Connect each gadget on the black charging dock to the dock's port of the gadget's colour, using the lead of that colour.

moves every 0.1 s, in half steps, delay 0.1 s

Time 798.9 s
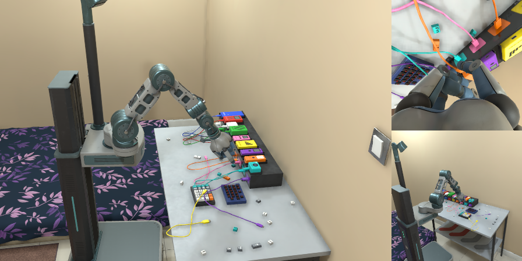C528 R549757662552585510583447518000t500521628i513500660m500481595r487500660e469647644

hold
hold
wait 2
R509502500498500501500e503510501
R521504502496500502500
R526504504495500502500
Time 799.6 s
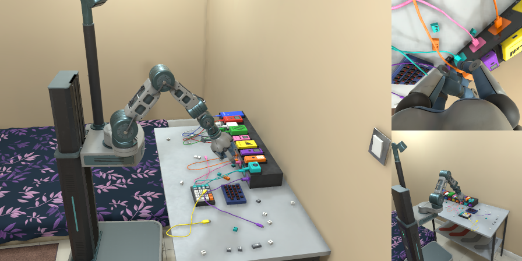C528 R551757662551585509583448518000t500521628i513500660m500481595r487500660e469649644

R525506506495498502500
R522506505494498501500
R520504504494500501500
R514502502496500502500
hold
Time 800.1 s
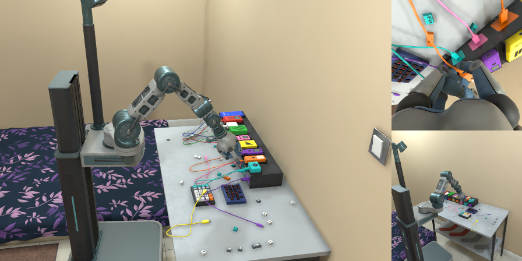C528 R556758664550587506584451521000t500521628i513500660m500481595r487500660e474651647

hold
hold
R503498501
R507498501
R510500502
R510500502
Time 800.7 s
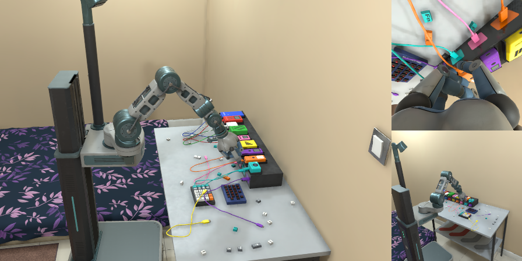C528 R557758664549587506584451521000t500521628i513500660m500481595r487500660e475652647

hold
hold
hold
hold
R502502499500500496500
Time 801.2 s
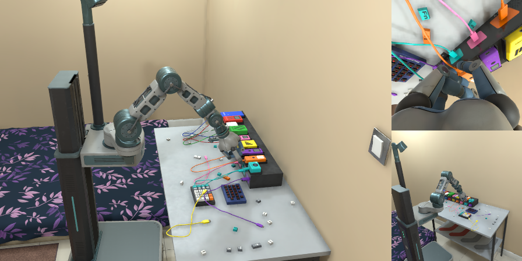C528 R558758664549587506584451521000t500521628i513500660m500481595r487500660e476652647

R502502499500500491500
R502502499501500493500
R502500499
R504496500499500512500
R507494501496500521500
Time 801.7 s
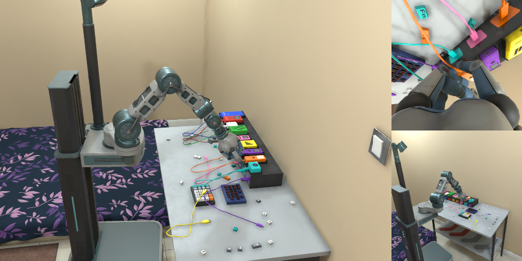C528 R558758664552585506583448521000t500521628i513500660m500481595r487500660e476652647

R507494501
R504498500
R503500501500500491500
R503506501503500483500
R503504501502500486500
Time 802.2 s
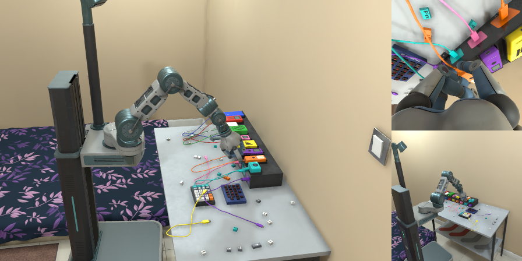C528 R559758664548588505585452522000t500521628i513500660m500481595r487500660e476652647

hold
hold
hold
R509498500500500504500
R511496500500500509500
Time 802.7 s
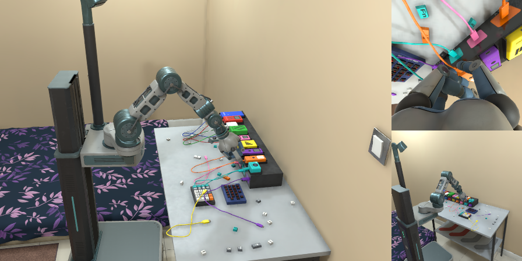C528 R559758663551586506583449521000t500521628i513500660m500481595r487500660e476652647

R509498500499500507500
hold
R507500501500500496500
R507502501502500490500
hold
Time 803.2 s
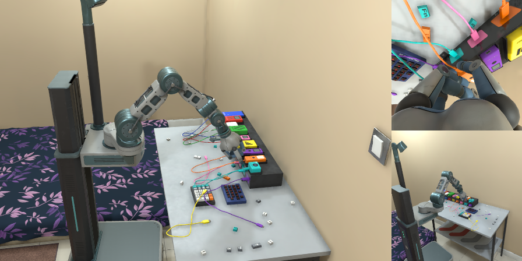C528 R559758663549587505585451522000t500521628i513500660m500481595r487500660e477652647

R507500501
R510500502500500500500
R512498501499500503500
hold
hold
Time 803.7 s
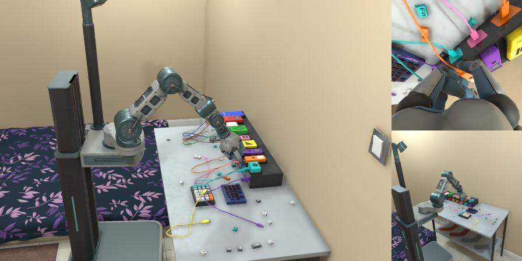C528 R560758664549587505584451522000t500521628i513500660m500481595r487500660e477652647

hold
R504500500
hold
hold
hold
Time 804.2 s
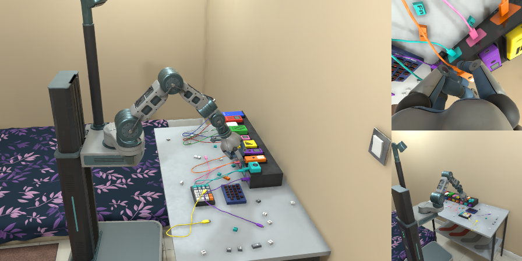C528 R561758664549587505584451522000t500521628i514500660m500481595r487500660e478652648

hold
R502500499
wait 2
Ri504500501r492500501
Ri506500500r491500500
Ri507500500
hold
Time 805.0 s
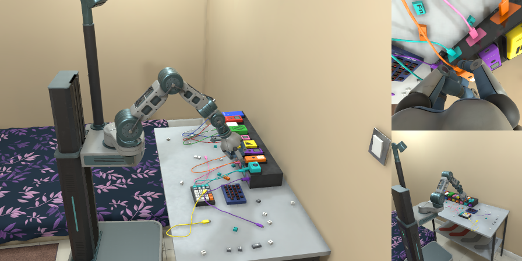C528 R561758664549587505584451522000t500521628i518500660m500481595r480500660e477652647

Ri501500499r500500499
hold
Ri499500498r502500498
Rr501500498
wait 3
R490502498504502498500r499500500
